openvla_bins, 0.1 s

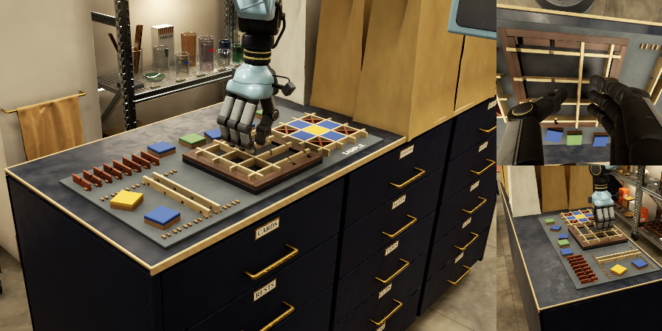R 6 -60 1286, -7 92 38, -67 24 -70, 37, tips 0 -34 176, 30 27 178, 0 26 178, -30 28 178. Base. Camera 574, 2 -91 -42

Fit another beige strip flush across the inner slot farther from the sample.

129 126 133 132 130 124 54 128 128 128 128 127 128 128 128 128 128 128 128 128 128 128
